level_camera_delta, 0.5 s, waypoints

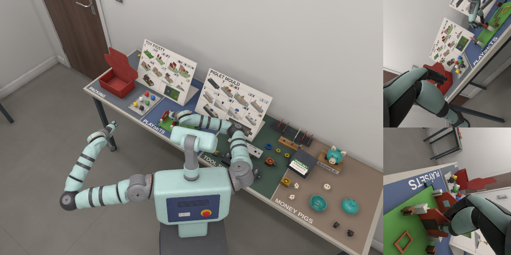R -72 1357 1091, 16 90 40, -84 -9 53, 2, tips 12 33 105, 17 47 105, 3 47 106. L -408 1251 909, -18 91 38, -37 30 -88, 81, tips 13 10 103, 18 -89 104, 3 -90 105. Base. Camera 1420, 2 80 60, 100 -2 0

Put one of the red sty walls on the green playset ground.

R500500500500500500512t500493500i500506500m500506500 L500500500500500500500t500500500i500500500m500500500 B500500500
